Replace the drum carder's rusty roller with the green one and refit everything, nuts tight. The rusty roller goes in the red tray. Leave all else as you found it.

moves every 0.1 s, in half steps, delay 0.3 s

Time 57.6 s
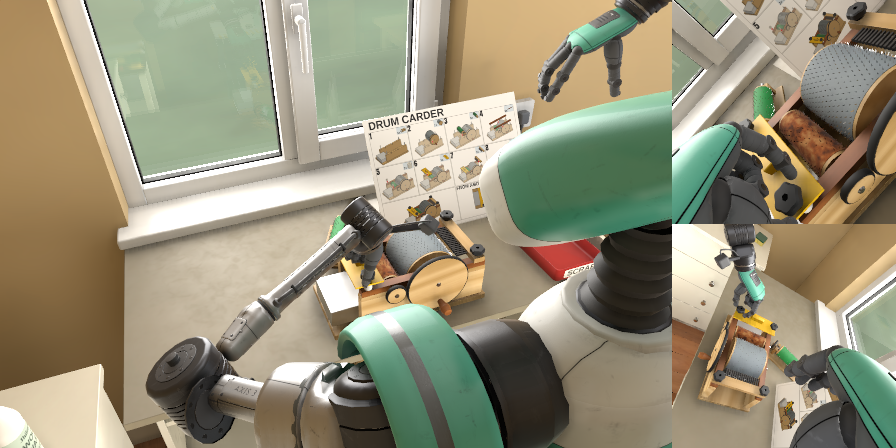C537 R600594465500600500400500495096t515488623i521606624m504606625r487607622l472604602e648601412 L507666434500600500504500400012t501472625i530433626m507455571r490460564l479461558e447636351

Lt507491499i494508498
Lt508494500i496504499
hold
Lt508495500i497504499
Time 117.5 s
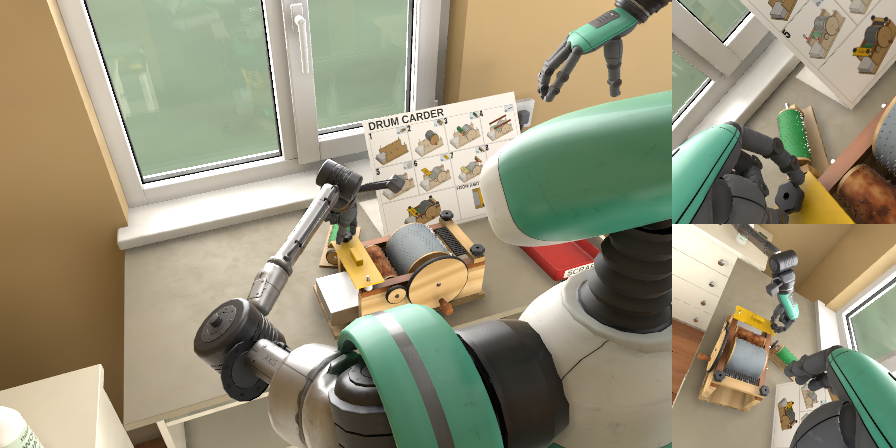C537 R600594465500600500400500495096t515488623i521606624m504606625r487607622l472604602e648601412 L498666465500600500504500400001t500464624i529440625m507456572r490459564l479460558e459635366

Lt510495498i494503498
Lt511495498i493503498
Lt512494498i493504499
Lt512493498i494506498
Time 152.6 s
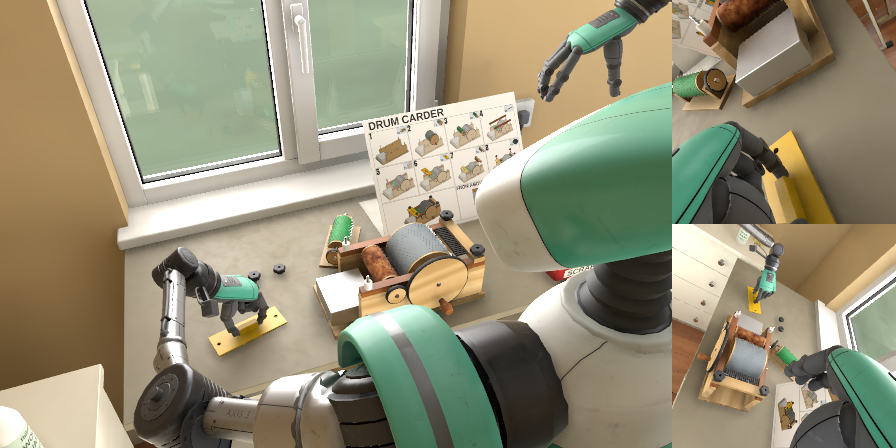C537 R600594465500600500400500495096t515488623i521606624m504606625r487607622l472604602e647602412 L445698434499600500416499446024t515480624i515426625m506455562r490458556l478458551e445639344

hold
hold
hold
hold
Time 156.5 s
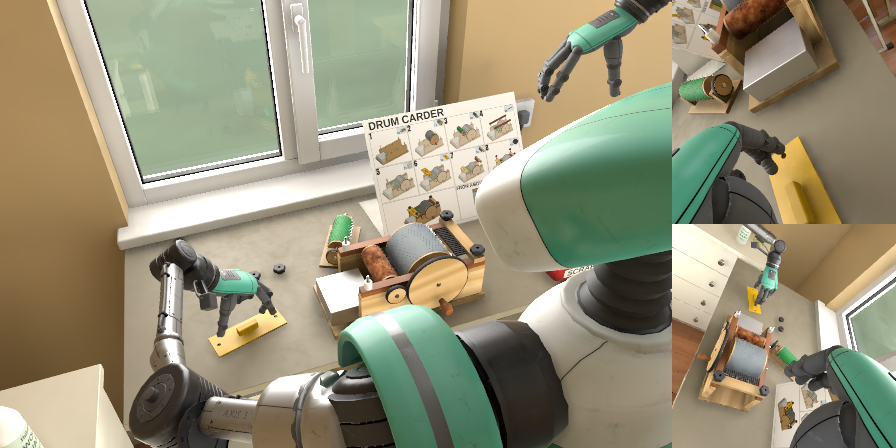C537 R600594465500600500400500495096t515488623i521606624m504606625r487607622l472604602e647602412 L445693434499600500416499446096t515511623i523395624m506400626r490460566l479462559e444638343

E492501
E468505
E437511
E413515
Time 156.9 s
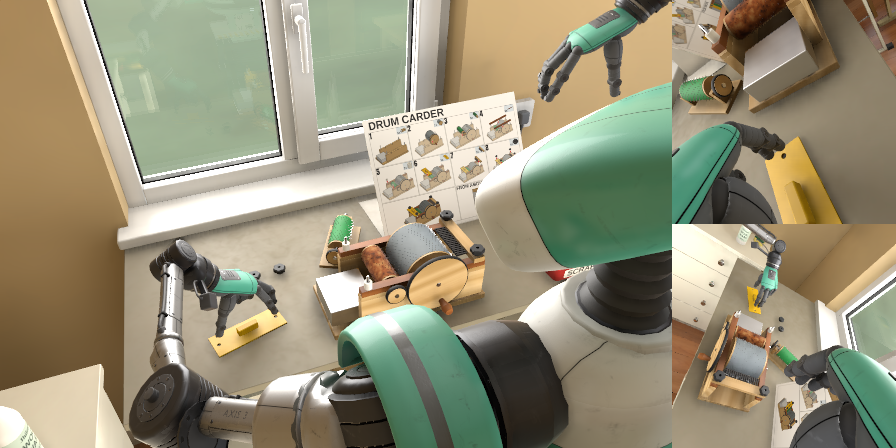C537 R600594465500600500400500495096t515488623i521606624m504606625r487607622l472604602e647602412 L445693434499600500416499446096t515512623i523394624m506394625r490460566l479462559e444638343

E409516
E428513
hold
hold
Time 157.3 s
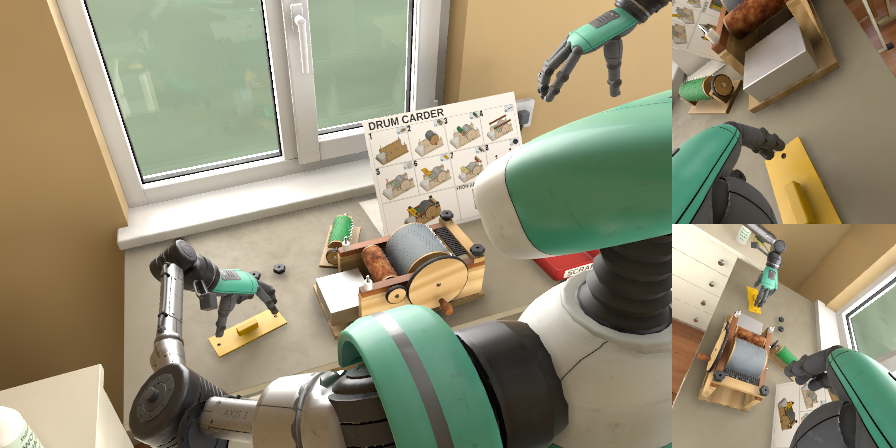C537 R600594465500600500400500495096t515488623i521606624m504606625r487607622l472604602e647602412 L445693434499600500416499446096t515512623i523394624m506394625r490460566l479462559e444638343

hold
hold
hold
hold
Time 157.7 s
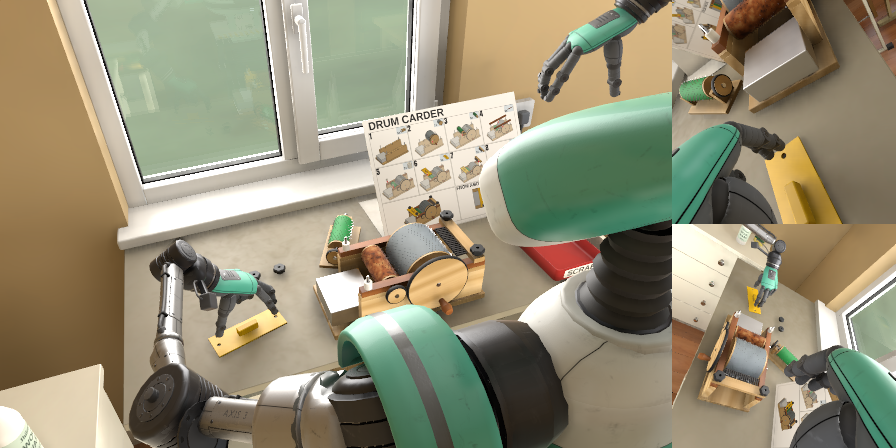C537 R600594465500600500400500495096t515488623i521606624m504606625r487607622l472604602e647602412 L445693434499600500416499446096t515512623i523394624m506394625r490460566l479462559e444638343

hold
L514492501500492498500t500493501i500506501m500502500
L531484501500484498500t500488501i500512501m500508500
L548476499500476500500t500485501i500515501m500512500
L560468500500470500500t500487500i500513500m500512500
L570464500502466500500t500487500i500513500m500512500
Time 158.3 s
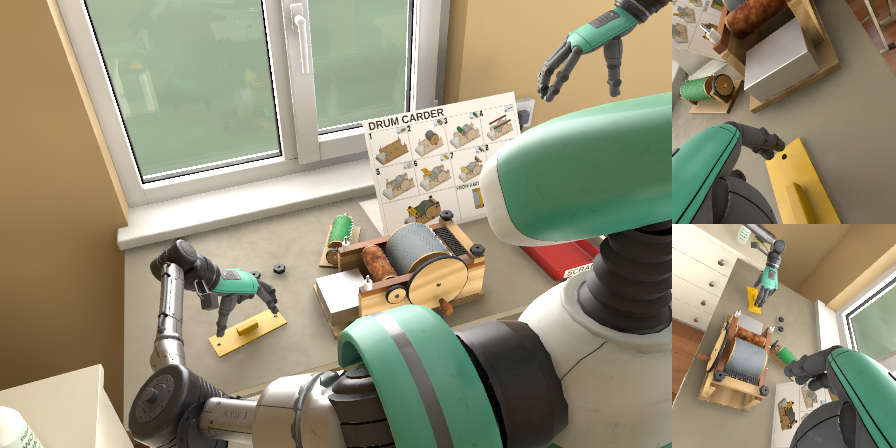C537 R600594465500600500400500495096t515488623i521606624m504606625r487607622l472604602e647602412 L448692434499600500419499441091t515505624i523401625m506397625r490460566l479462559e443639341

L572464501502464500500t500486500i500512500m500512500
L572464501500464498500t500485500i500512500m500512500
L574464501500464498500t500488500i500512500m500512500
L574464501500464498500i500505500m500512500
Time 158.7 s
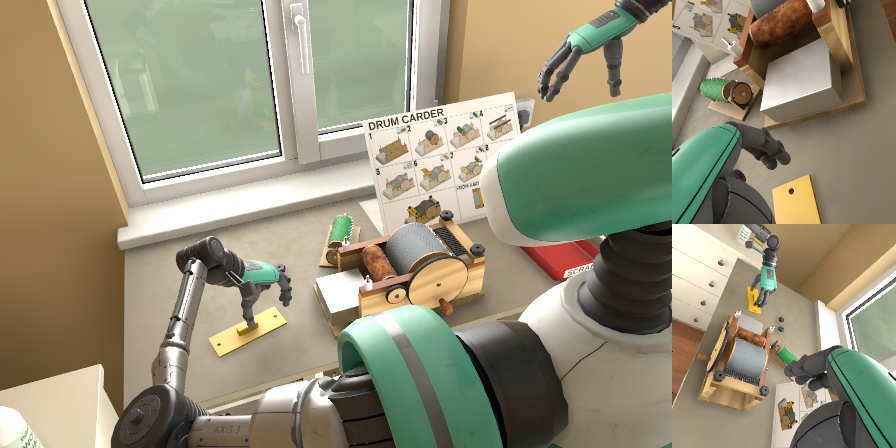C537 R600594465500600500400500495096t515488623i521606624m504606625r487607622l472604602e647602412 L460685434499600500434499425061t515490624i523416625m506411625r490460566l479462559e440638333

L572464501500462498500t500499500i500505500m500507500
L572464501500462498500t500498500m500505500
L574464501500464500500t500499500i500502500m500501500l500499500e510506527
L574466501500464500500t501492498i500504499m500504499r500500498l500499499
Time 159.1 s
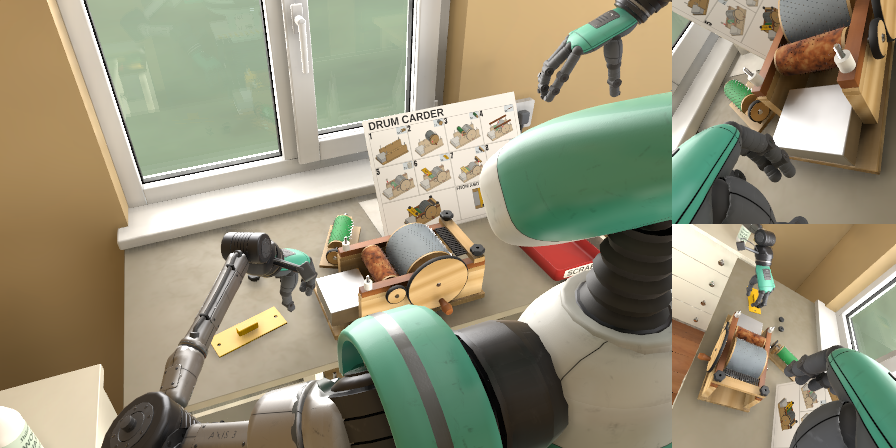C537 R600594465500600500400500495096t515488623i521606624m504606625r487607622l472604602e647602412 L476678434500600500456500410034t515477624i523428625m506426625r490460566l479462559e440638333

L572464501500464500500t500498500i500501500m500501500r501500500l500499500
L566466499500466498500t500493499i500504500m500504499r500500499l500500499
L560470500500470498500t499503501i500498501m500500501r500500501l500500501
L545478500500478500500
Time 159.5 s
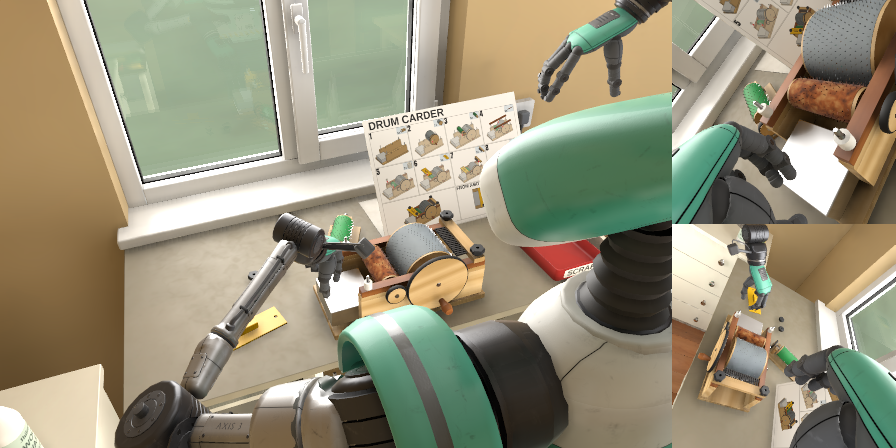C537 R600594465500600500400500495096t515488623i521606624m504606625r487607622l472604602e647602412 L492670434500600500482500402026t515473624i523432625m506430625r490460565l479461559e444640341

L529486501500486500500t500505501
L515494499500494500500
hold
L500498500500500500500
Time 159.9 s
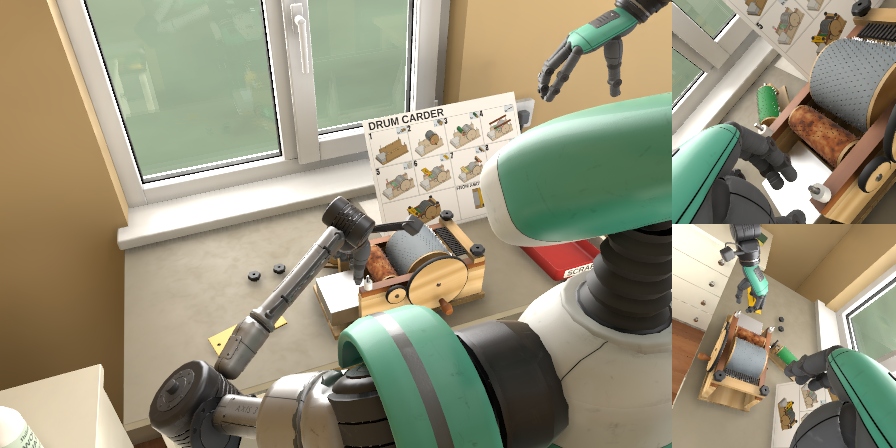C537 R600594465500600500400500495096t515488623i521606624m504606625r487607622l472604602e647602412 L504664434500600500502500400028t515474624i523431626m506431626r490460566l479461559e449642349

hold
L500502498
L508510500
L516518500
L515524499
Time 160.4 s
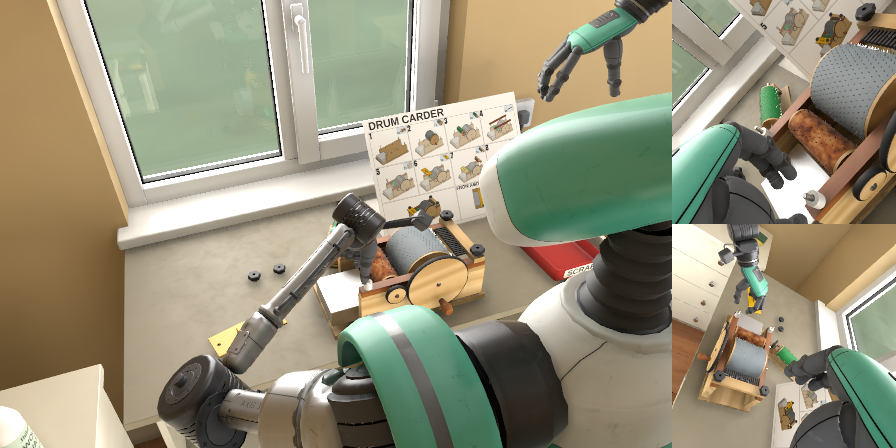C537 R600594465500600500400500495096t515488623i521606624m504606625r487607622l472604602e647602412 L505664434500600501504500400030t515476625i523431626m506431626r490460566l479461560e450643349

L506530499
L502528500
L500520500
L500510498
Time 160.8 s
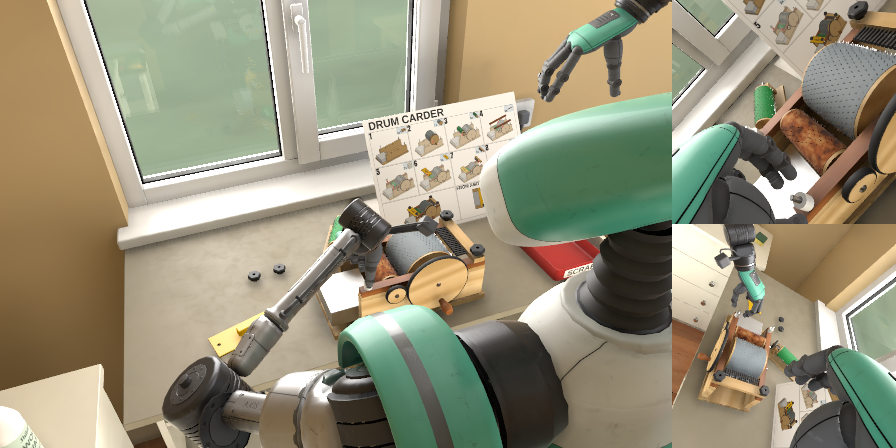C537 R600594465500600500400500495096t515488623i521606624m504606625r487607622l472604602e647602412 L507669434500600500504500400030t515476625i523431626m506431626r490460566l479461560e451645349

hold
L500500500
hold
hold
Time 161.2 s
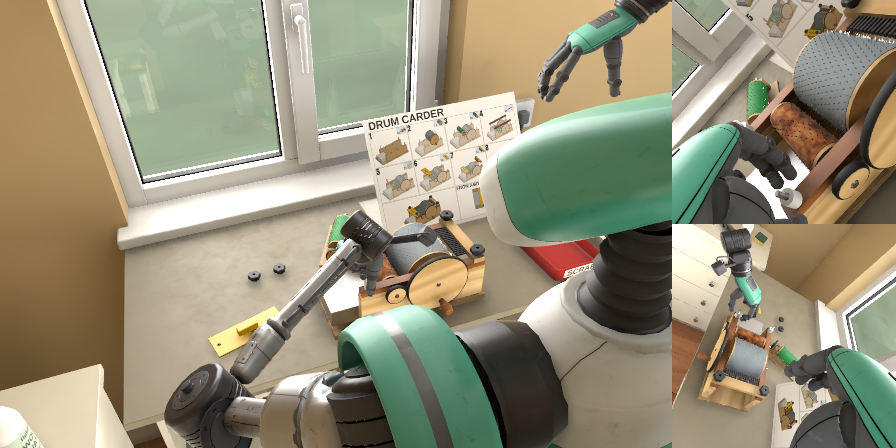C537 R600594465500600500400500495096t515488623i521606624m504606625r487607622l472604602e647602412 L508672434500600500504500400030t515476625i523431626m506431626r490460566l479461560e451646348

hold
Lt500493500i500506500m500506500
hold
Lt500494500i500507500m500506500
Lt500495500i500507500m500506500
Lt500495500i500507500m500506500
Lt500495499i500507499m500506499
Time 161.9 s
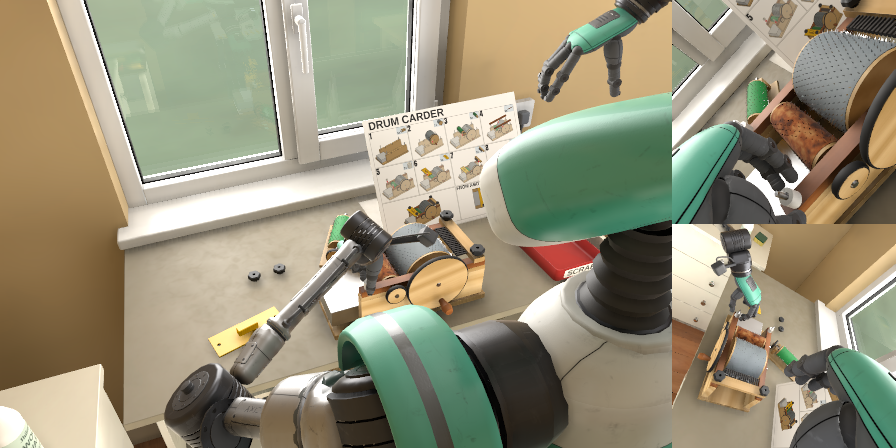C537 R600594465500600500400500495096t515488623i521606624m504606625r487607622l472604602e647602412 L507672434500600500504500400019t515470625i523436626m506436626r490460566l479461560e451646348

Lt500499499i500507499m500502499
Lt500495499i500503499m500503499
Lt501491498i499503499m500505498r500500498l500500498
Lt501486496i499504498m500507497r500500497l501500497
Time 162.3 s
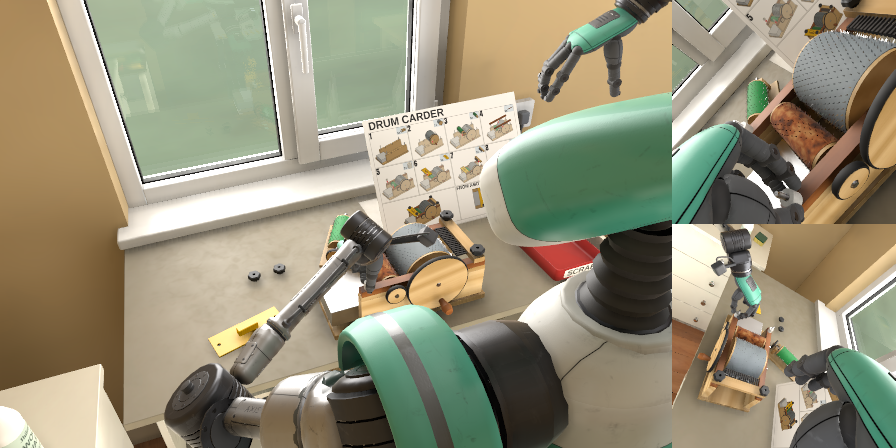C537 R600594465500600500400500495096t515488623i521606624m504606625r487607622l472604602e647602412 L507672434500600500504500400009t515467625i524444626m506441626r490460566l479461560e451646348

Lr500500497
Lt501488496i499505498r500500497l501499497
Lr500500497
Lr500500497l500500498
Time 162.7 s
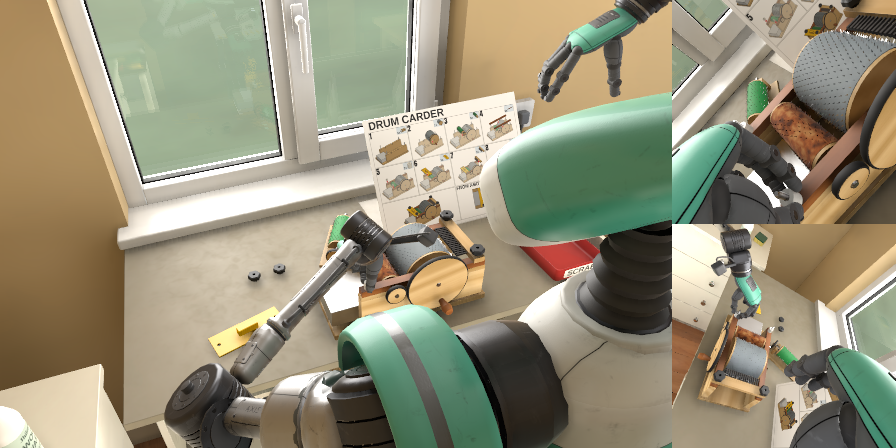C537 R600594465500600500400500495096t515488623i521606624m504606625r487607622l472604602e647602412 L507672434500600500504500400007t515465624i524444626m507441626r490460564l479461557e451646348

Lr500500497l500500498
L500490500
L500476500r500499497l500499498
L500460500
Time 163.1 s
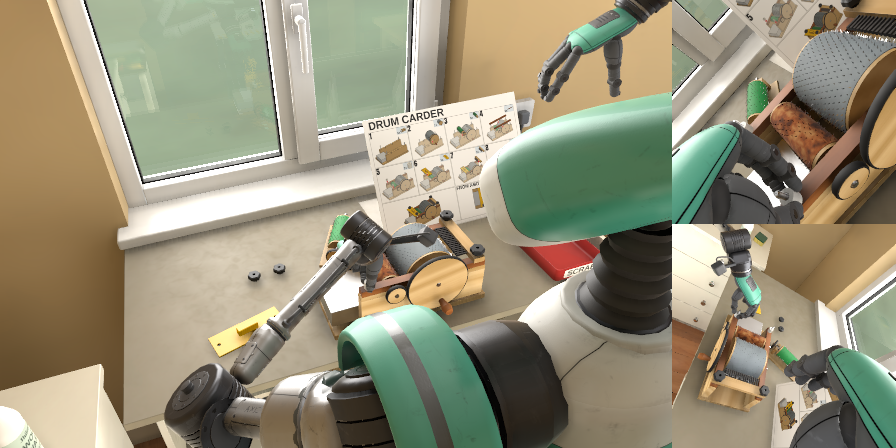C537 R600594465500600500400500495096t515488623i521606624m504606625r487607622l472604602e647602412 L507672434500600500504500400007t516465624i524444625m507441626r490460560l479460554e451646348

L500450500
L497452505r499499499l500499499
L489466514
L475478529e495480513
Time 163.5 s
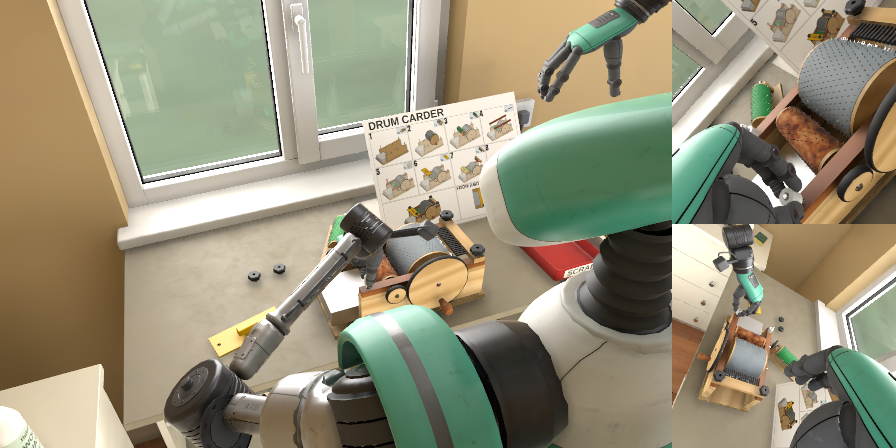C537 R600594465500600500400500495096t515488623i521606624m504606625r487607622l472604602e647602412 L507666434500600501504501400007t516465624i524444625m507441626r490459557l479459552e451644351

L463486545r500498499l500500499
L449492558
L440496570
L435500575
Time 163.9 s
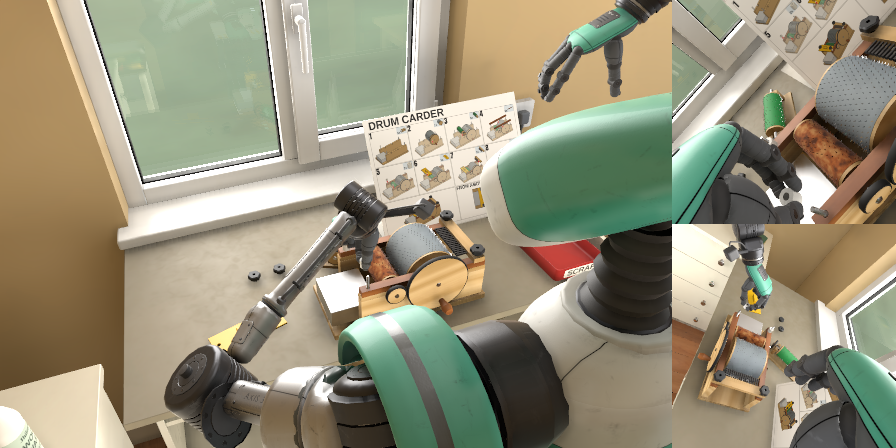C537 R600594465500600500400500495096t515488623i521606624m504606625r487607622l472604602e647602412 L504659438500600500504500400007t516465624i524444625m507441626r490458556l478458551e451640354

L432502576
L435508575
L441520568
L449534560
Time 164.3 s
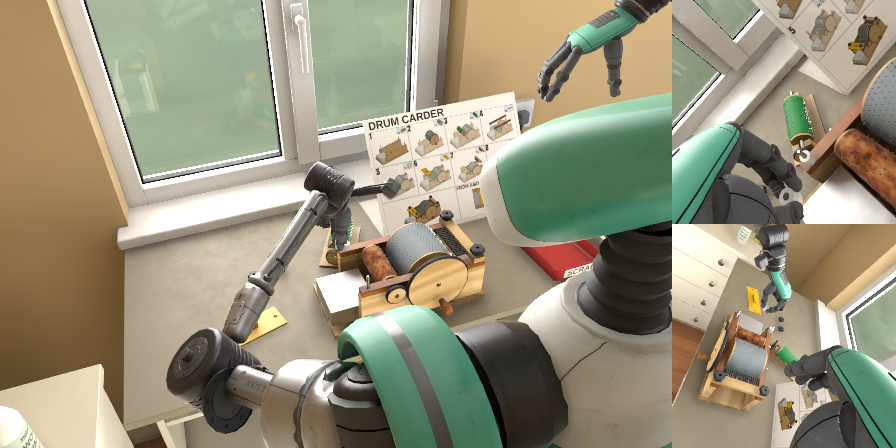C537 R600594465500600500400500495096t515488623i521606624m504606625r487607622l472604602e647602412 L490659454500600500504500400007t516465624i524444625m507441626r490457556l478458551e453637359

L457546551
L466560541
L472576532
L477588525
